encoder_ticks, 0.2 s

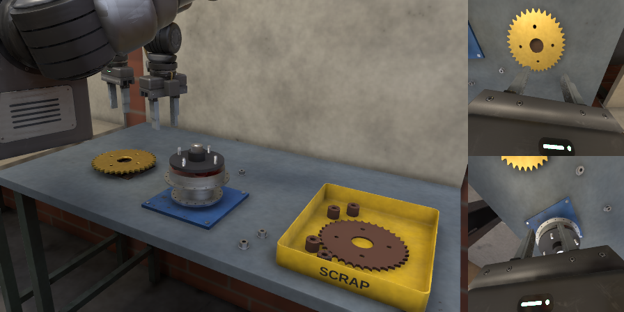R joints 110 0 -106 113 -68 12 115, 408 -7 192, 0 0 -100, 100 -4 0, 45. L joints 114 35 -118 127 -67 7 -2, 428 242 184, 0 0 -100, 3 100 0, 60. Torso joints 750. Base. Camera -162 -767 471, 69 63 -36, 68 -73 3
3296,2048,842,3330,1275,2187,3354,45,3342,2447,705,3498,1281,2130,2020,60,750,0,0,2048

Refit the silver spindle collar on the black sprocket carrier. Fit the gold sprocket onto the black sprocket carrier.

3296,2046,843,3330,1274,2187,3355,45,3333,2461,703,3500,1283,2120,2065,60,750,0,0,2048
